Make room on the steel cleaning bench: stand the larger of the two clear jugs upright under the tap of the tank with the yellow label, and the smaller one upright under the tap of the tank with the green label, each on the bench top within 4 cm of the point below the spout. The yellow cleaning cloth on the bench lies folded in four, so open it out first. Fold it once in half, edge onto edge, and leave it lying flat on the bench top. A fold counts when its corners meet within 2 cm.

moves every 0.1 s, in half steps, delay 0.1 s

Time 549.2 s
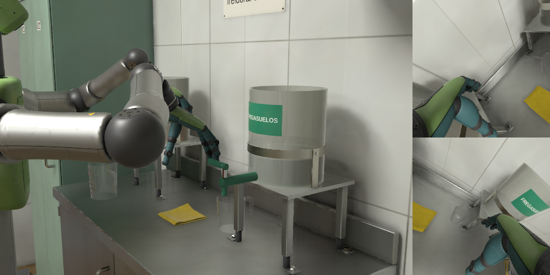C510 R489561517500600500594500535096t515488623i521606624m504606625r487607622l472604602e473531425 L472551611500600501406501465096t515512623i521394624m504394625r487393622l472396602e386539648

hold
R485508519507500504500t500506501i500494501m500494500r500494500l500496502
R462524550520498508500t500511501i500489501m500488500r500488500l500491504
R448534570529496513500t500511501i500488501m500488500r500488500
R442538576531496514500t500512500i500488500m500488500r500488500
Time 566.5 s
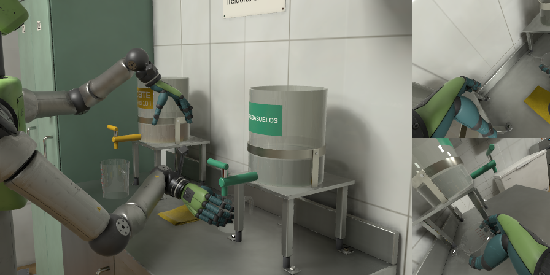C510 R517601549591539513514499401069t515506624i521590625m504589625r488587621l472585609e445598489 L472551611500600501406501465096t515512623i521394624m504394625r487393622l472396602e386539648

R433482429503470499500e448564392
R447496411501466498500e456550364
R463504402501464498500e452536349
R475506397501464498500e454516341
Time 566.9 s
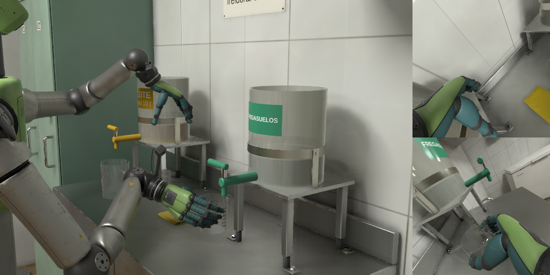C510 R504598538587539530533500406069t515505624i521590625m504589625r488587621l472585609e436609467 L472551611500600500406501465096t515512623i521394624m504394625r487393622l472396602e386539648

R489504395501466498500e470488333
R504500394501470498500e483460333
R517496398501478498500e489444352
R528496399500486500500e491436371
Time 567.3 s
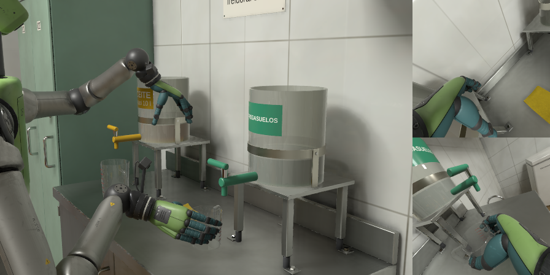C510 R500599517576539553557500418069t515505624i521590625m504589625r488587621l472585609e429608431 L472551611500600500406501465096t515512623i521394624m504394625r487393622l472396602e386539648

R537502407500498500500e490440402
R539508417500506500500e491452430
R526508446
Rt500516499
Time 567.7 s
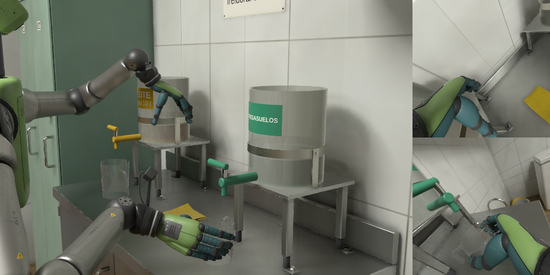C510 R507599494572539558563500422069t515505624i521590625m504589625r488587621l472585609e427595408 L472551611500600500406501465096t515512623i521394624m504394625r487393622l472396602e386539648

R501500498
hold
hold
R500504500
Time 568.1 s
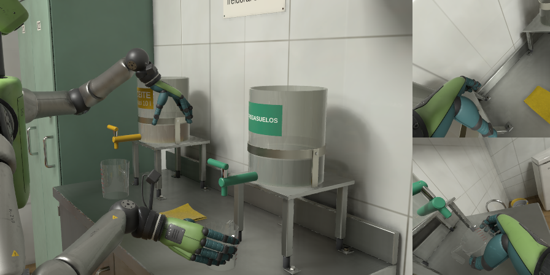C510 R508600491572539557562500421069t515506624i521590625m504589625r488587621l472585609e426594406 L472551611500600501406501465096t515512623i521394624m504394625r487393622l472396602e386539648

R500508500
R500510500
R500508500
R500508500
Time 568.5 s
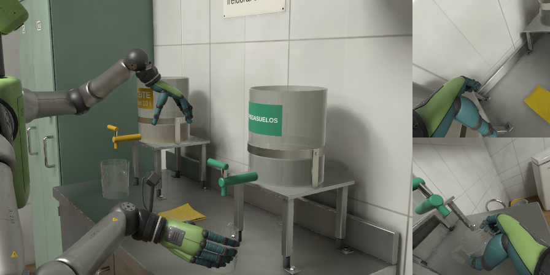C510 R508601491572539557562500421069t515506624i521590625m504589625r488587621l472585609e426594407 L472551611500600501406501465096t515512623i521394624m504394625r487393622l472396602e386539648

R500508500500502500500
R500498500500500500500
R500498500
hold
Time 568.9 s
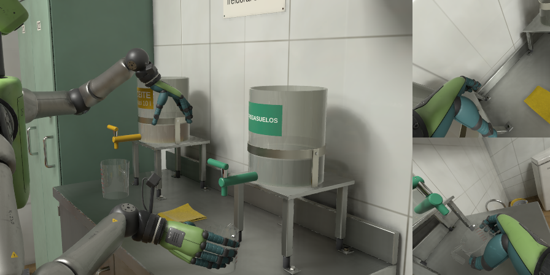C510 R508601491573539557562500421069t515506624i522590625m504589625r488587621l472585609e426594407 L472551611500600501406501465096t515512623i521394624m504394625r487393622l472396602e386539648

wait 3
Rt500511500i499494500m500497500r500498500
Rt500503500i500498500m500499500r500499500
Rt500499500i500501500m500501500r500501500l500501500
Rt500499500i500502500m500502500r500502500l500502500
Rt500499500i500502500m500502500r500503500l500503500
Rt500498500i500503500m500503500r500503500
Rt500494500i500506500m500506500r500507500l500507499
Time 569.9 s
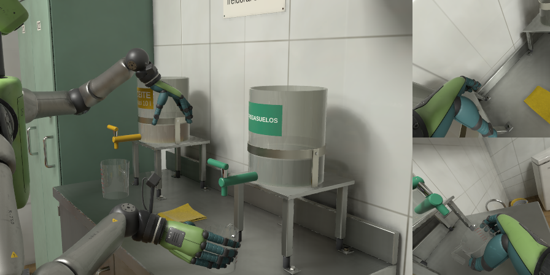C510 R508601491573538557562500421073t515503624i521592625m504591625r488590622l472588609e426594407 L472551611500600501406501465096t515512623i521394624m504394625r487393622l472396602e386539648

Rt500489500i500510500m500511500r500512500l500513495
Rr500511500l500512495
Rl500507497
hold
